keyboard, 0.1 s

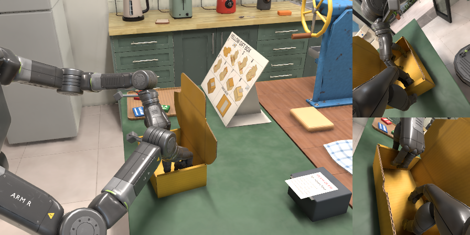R -26 671 829, 0 100 1, 45 -1 90, 47, tips 14 15 124, 24 77 126, 6 77 125, -10 41 63, -21 40 57. L -94 644 967, 0 100 10, -39 -9 92, 7, tips 15 -34 123, 23 -56 124, 6 -57 123, -10 -43 53, -22 -42 51. Base. Camera 688, -1 49 87, 100 3 0

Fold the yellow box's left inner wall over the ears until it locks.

R> x3 L> x7 middle 0 0 1
